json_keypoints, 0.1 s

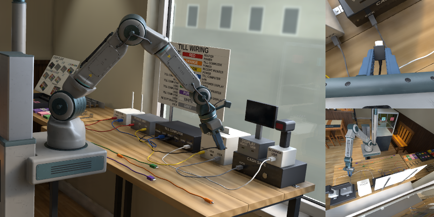R 546 -347 946, 42 -18 -89, -38 -93 0, 20. Base. Camera -694 -1531 1410, 61 77 -19, 79 -61 7
{"arm": {"points": [495.4, -325.3, 1052.2, 553.8, -328.2, 945.5, 538.7, -365.1, 945.7]}, "base": [0.0, 0.0, 0.000]}

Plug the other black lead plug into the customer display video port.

{"arm": {"points": [522.2, -353.2, 1062.8, 578.6, -351.0, 956.4, 575.7, -370.8, 956.4]}, "base": [-0.1, 0.0, 0.000]}
